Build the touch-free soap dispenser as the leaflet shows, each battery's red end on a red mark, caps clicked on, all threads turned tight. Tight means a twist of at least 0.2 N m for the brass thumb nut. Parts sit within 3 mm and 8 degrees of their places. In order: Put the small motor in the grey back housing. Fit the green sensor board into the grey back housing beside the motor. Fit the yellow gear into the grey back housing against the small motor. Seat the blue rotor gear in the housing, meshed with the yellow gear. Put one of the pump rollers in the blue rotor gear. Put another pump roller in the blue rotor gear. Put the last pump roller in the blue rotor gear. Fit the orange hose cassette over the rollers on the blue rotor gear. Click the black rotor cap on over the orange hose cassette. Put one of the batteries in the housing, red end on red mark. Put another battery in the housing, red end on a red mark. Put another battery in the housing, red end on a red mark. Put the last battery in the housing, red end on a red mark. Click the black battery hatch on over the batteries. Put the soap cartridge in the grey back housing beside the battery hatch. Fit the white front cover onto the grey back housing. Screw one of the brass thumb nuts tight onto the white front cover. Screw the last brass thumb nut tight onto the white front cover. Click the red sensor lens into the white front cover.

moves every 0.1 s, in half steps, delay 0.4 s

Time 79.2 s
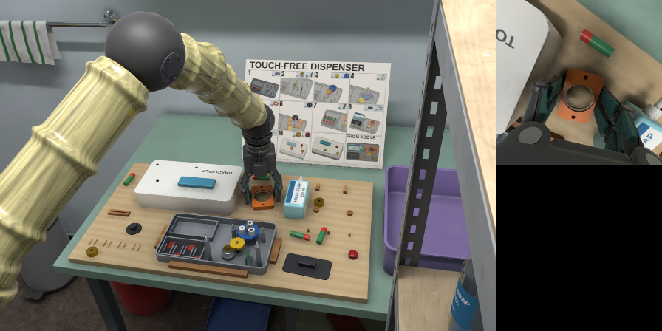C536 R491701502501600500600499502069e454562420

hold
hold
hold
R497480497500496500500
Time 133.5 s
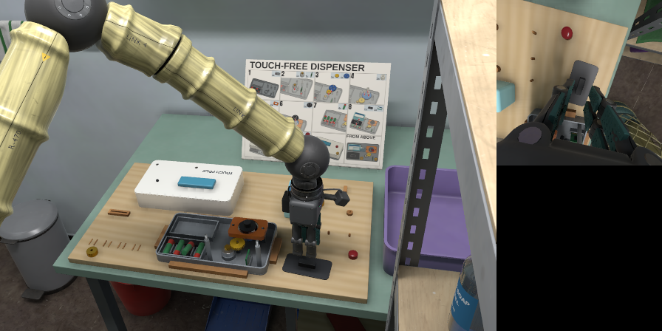C536 R515690440500600500467500406029e427550431

R498500499
hold
hold
R496510499
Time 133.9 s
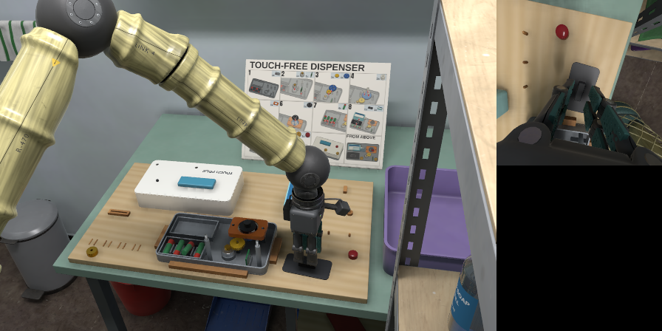C536 R515693440500600500466500406029e428551431

R494522498501498498500
R496526499
R498524499
R498518499500498500500
R500512500
R500506500
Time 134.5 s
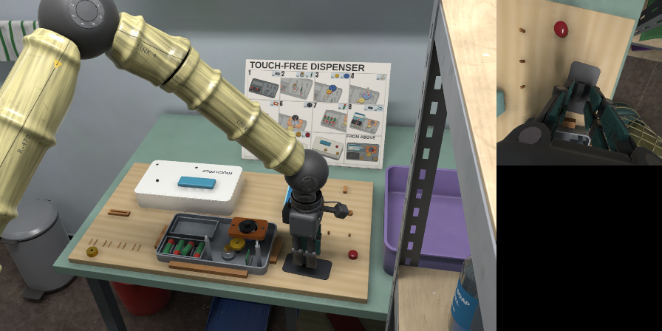C536 R515696440501600500467501406029e430553431

R498504499
hold
R499498498500500500471
hold
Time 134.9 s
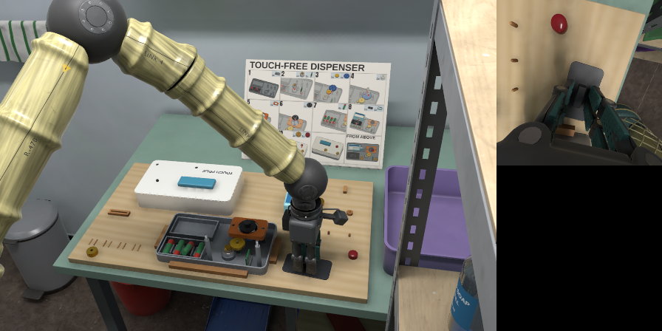C536 R515700440501600500468500405029e432554432

hold
hold
hold
hold
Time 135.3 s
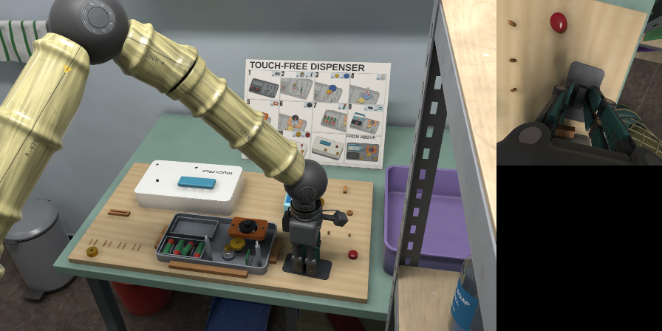C536 R515701439501600500468500405017e432554432

hold
hold
R500500500500500500511
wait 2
R498498499
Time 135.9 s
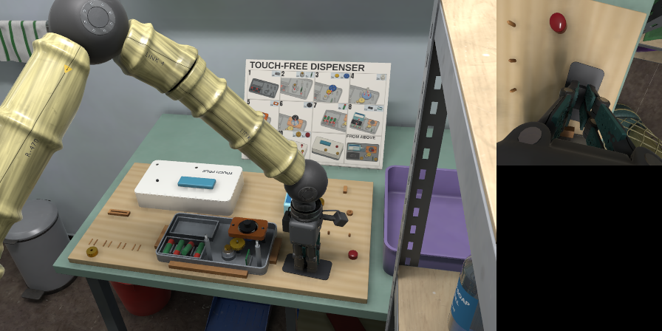C536 R515701439501600500468500405013e432554432

R498488501
R498470499
R492446500500500500495
R483420501
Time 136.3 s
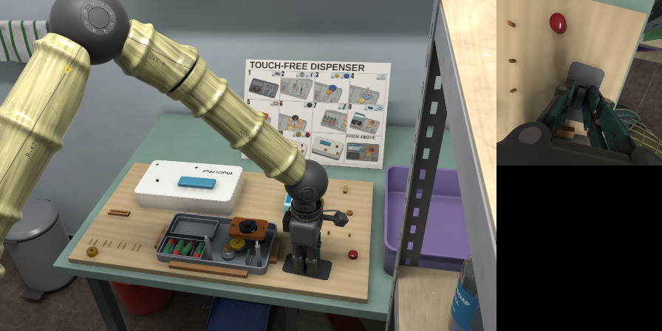C536 R515701439501600500468500405024e432554432

R462410502500498500493e429448492
R430414503500496500500
R403434503498496499500
R387462503498496499500
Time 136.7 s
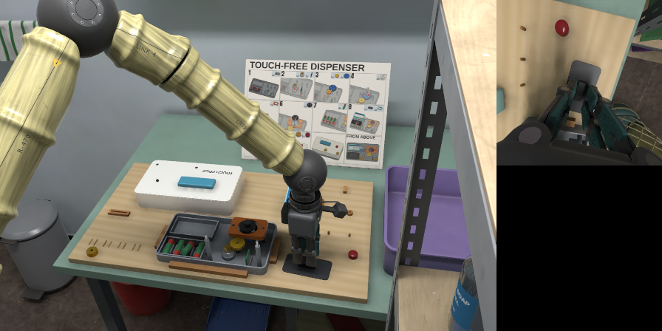C536 R513690440501600500468501405019e426548430

R378484504499496502500
R376494504499494502500e409468492
R376498504e404476495
R374498505499496502500
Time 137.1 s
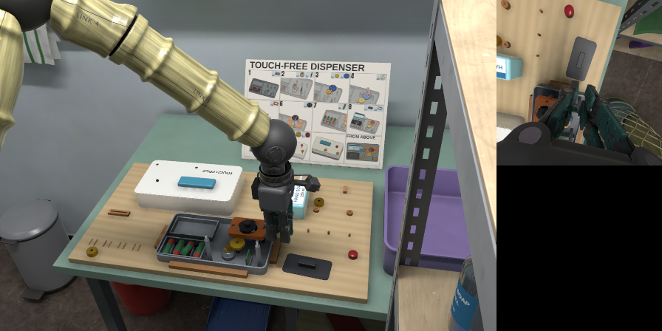C536 R494675440502600500471501404014e405536427

R377502506499496502500
R384512504499496502500
R408528503
R443544502e490510514
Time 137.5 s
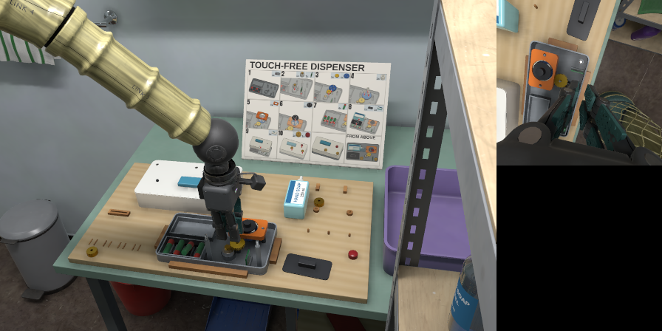C536 R467674441502600501474501403014e384529424

R475552501
R494552500
R498540499499498502500
R498526499
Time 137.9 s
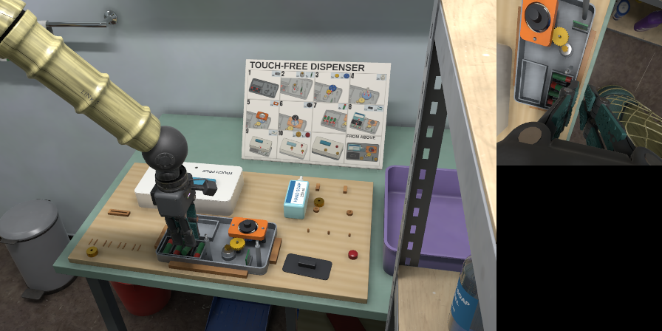C536 R447680442502600500476501403014e373528424

R498516499500500500500
R500508500
hold
hold
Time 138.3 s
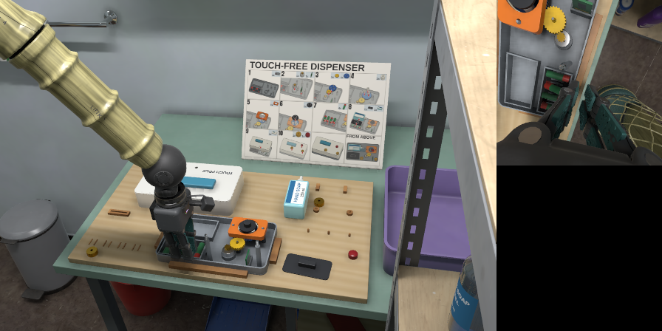C536 R446689442501600500477500403014e380531427

hold
hold
hold
hold
hold
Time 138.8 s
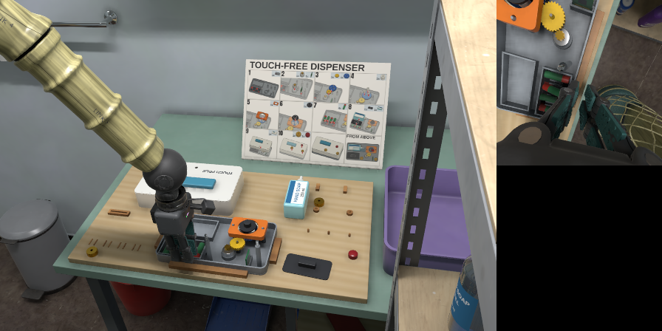C536 R446690442501600500476500403014e381531428

R498506499
R499516498
R500520500
R501518502
R499512504
R498506506
R500502506
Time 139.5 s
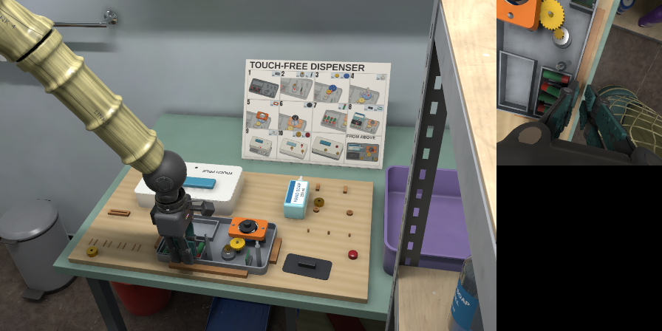C536 R446693442501600500477500403014e384532429

R502500507
R502498507
R501498504
R500496500
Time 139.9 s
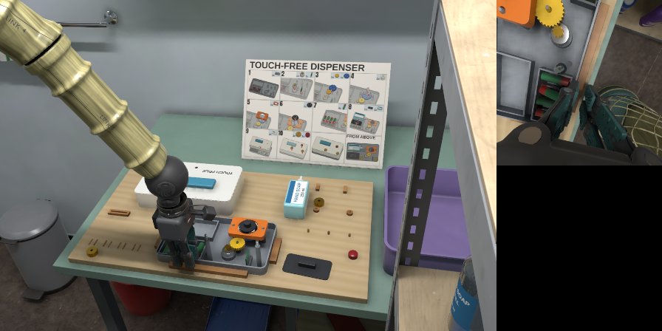C536 R446695443501600500476500403014e386534430

R499492498
R497484495
R497478495
R499478498
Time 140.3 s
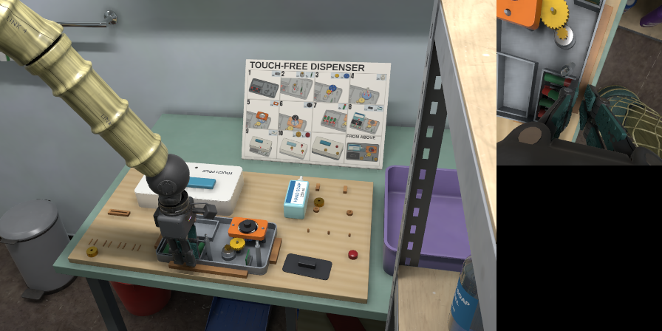C536 R446695444501600500476500403014e385534430

R500482500
R500490500
hold
R500498500
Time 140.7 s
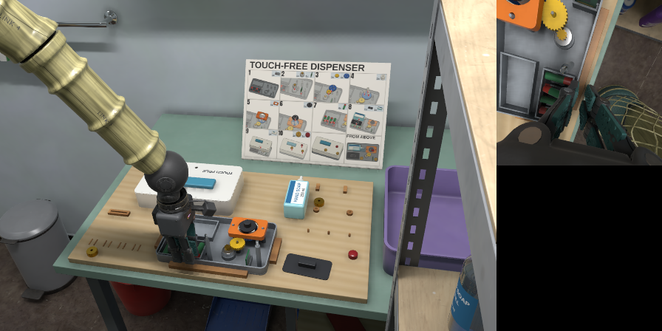C536 R446691443501600500476500403014e382532428

hold
hold
hold
R499508498
R497518495
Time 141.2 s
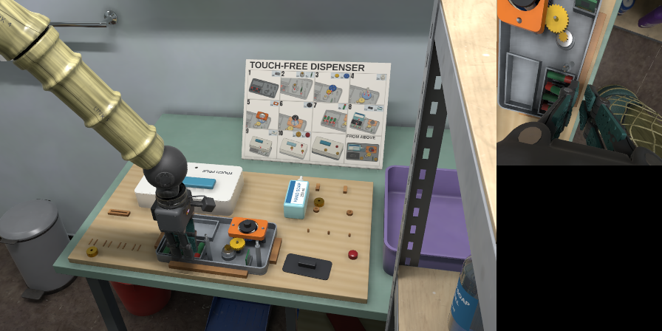C536 R446689443501600500476500403014e381531428

R499524498
R500522500e513516514
R499516502e504514514
R498508506e502508507
R500502506e501504504
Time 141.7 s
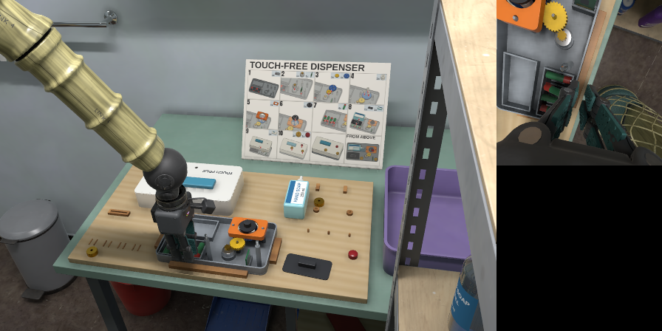C536 R446692443501600500476500403014e384532429

R501500504e499504504
R501500504e499502502
Re500502500
R499498502e500500500
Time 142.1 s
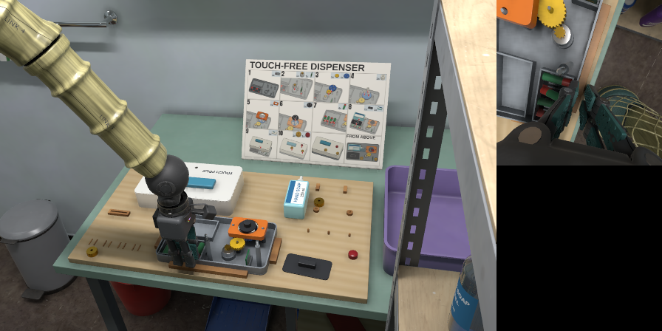C536 R446695444501600500476500403014e384534431

hold
hold
R500500500
hold
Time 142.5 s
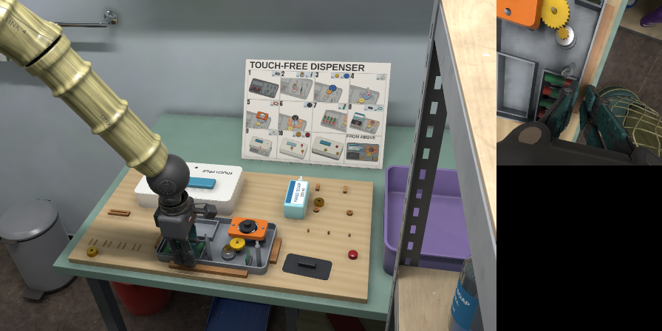C536 R446695444501600500476500403014e384535431

hold
R498482499
R498462499
R498444499
R502434499498500501507
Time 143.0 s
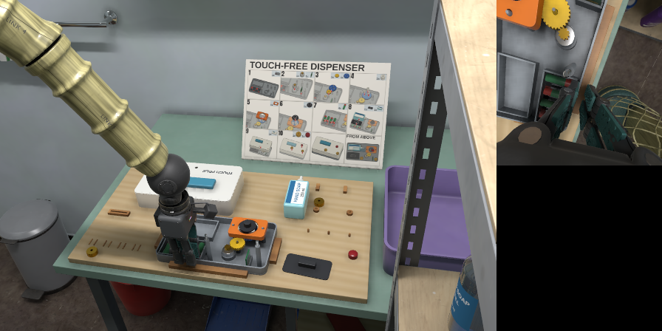C536 R447695445501600500476500403014e384535431

R523424498498502501500
R549422497500502500512
R583446495500502500500
R610476492500504500500e571510508
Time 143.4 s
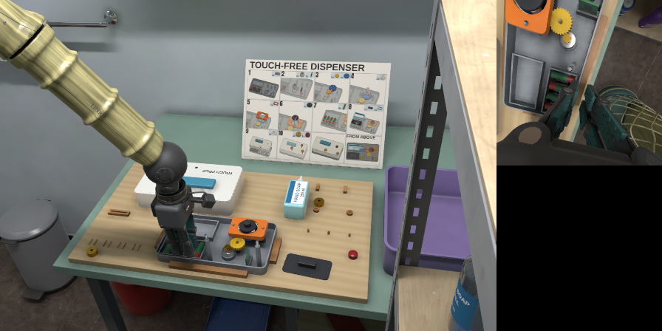C536 R447684445500600500476500403017e375530427

R625500492500504500500e593522516
R625510492500504500500e599528516
R622510489501504498500e598532514
R622512489501504498500
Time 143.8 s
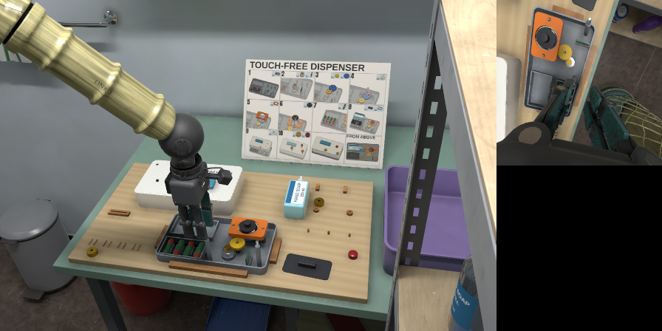C536 R463672443500600500474500403029e381528425

R622520489501504498500
R617532490501504498500
R598548493501504498500
R572560496501504498500
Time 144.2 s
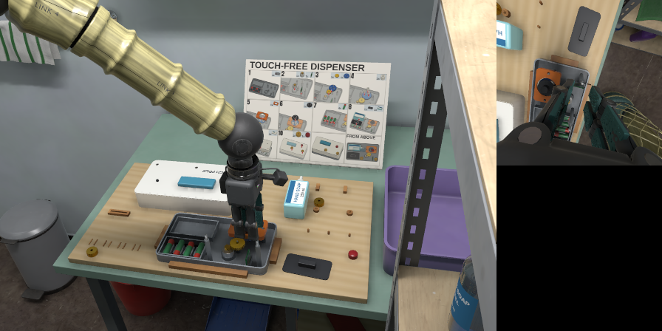C536 R491674441500600500471500404029e403535427

R540560497e552544515
R515550498
R502536501
R498522499
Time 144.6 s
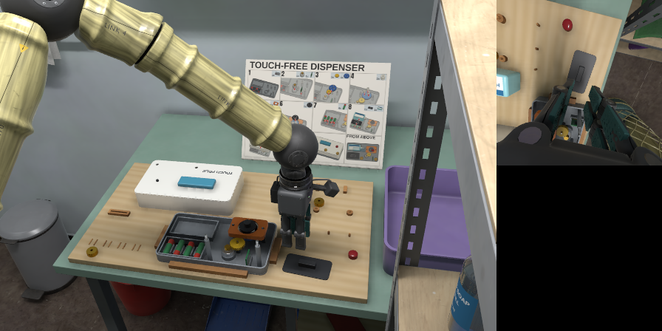C536 R513684440499600499468499405029e423546429

R498512499
hold
hold
hold
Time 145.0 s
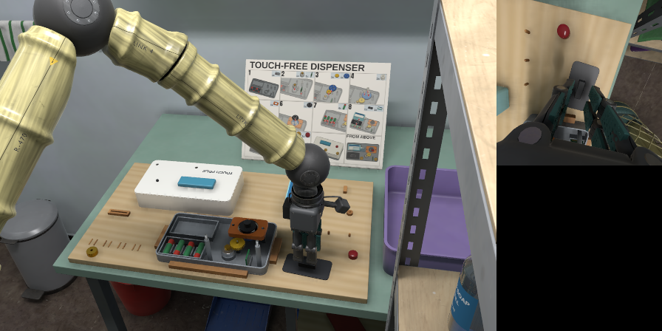C536 R515692439500600500468500405029e428551431

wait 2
R498510499
R497522497
R499526498
R500522500501502498500
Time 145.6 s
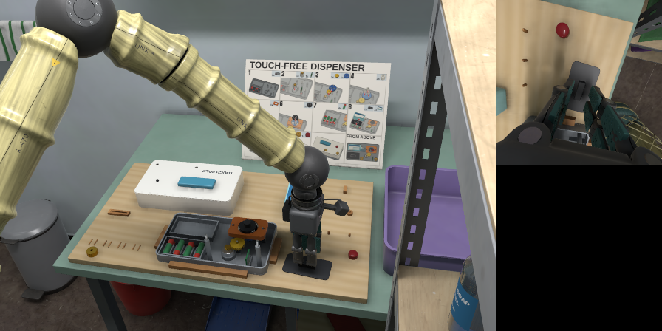C536 R515693440500600500468500405029e429551431

R498516501
R498512499
hold
R500502500
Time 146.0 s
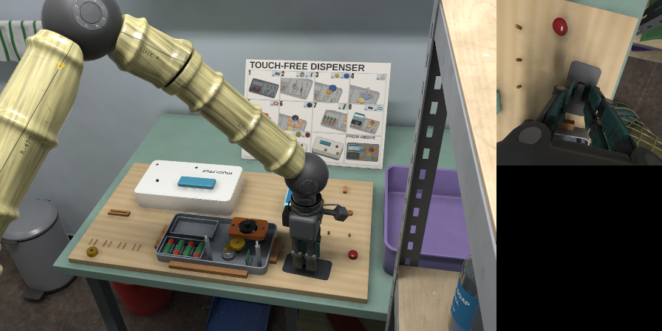C536 R515698439500600500468500405029e431553431

R498500499500500500471
hold
hold
hold
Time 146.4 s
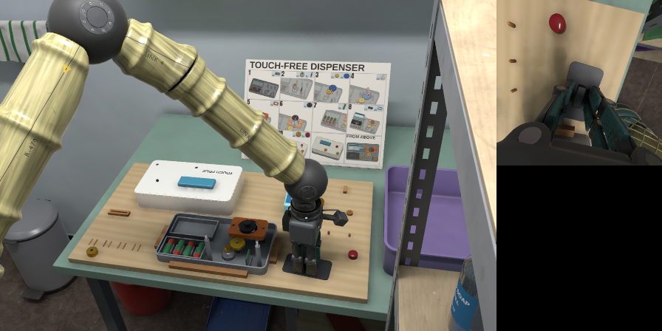C536 R515700439501600500467500405029e432554432

hold
hold
hold
hold
